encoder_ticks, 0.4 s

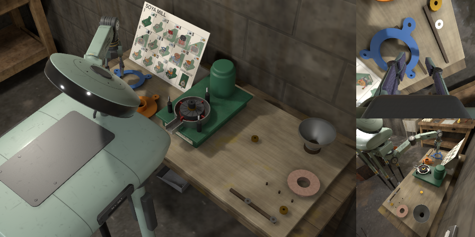R joints -73 105 102 46 74 97 -24, 640 525 97, -9 1 -100, -79 61 7, 48. Torso joints 588. Base. Camera -303 -647 1285, 53 45 -72, 61 -79 -5
1217,3246,3205,2571,2888,3148,1773,48,588,0,0,2048

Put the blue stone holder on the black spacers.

1213,3243,3206,2583,2892,3137,1767,48,588,0,0,2048
